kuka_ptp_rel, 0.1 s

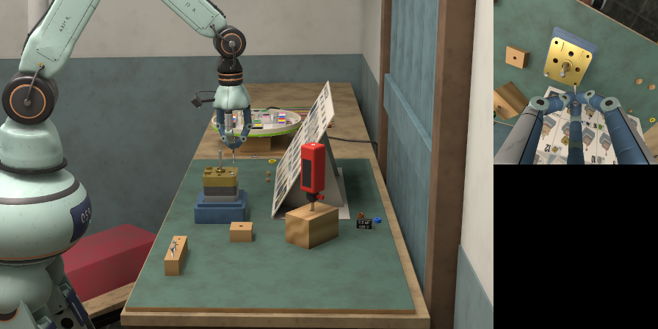R joints -12 21 108 -2 45 -70, 453 94 190, 1 0 -100, 13 99 0, 0, tips 0 -9 146, 7 4 146, -6 4 145. Torso joints 306. Base. Camera 614 -1718 693, -7 95 -29, 100 6 -2

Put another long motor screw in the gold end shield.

PTP_REL {A1 0.02, A2 0.17, A3 0.12, A4 0.00, A5 -0.29, A6 -0.01}
GRIP(0.2)
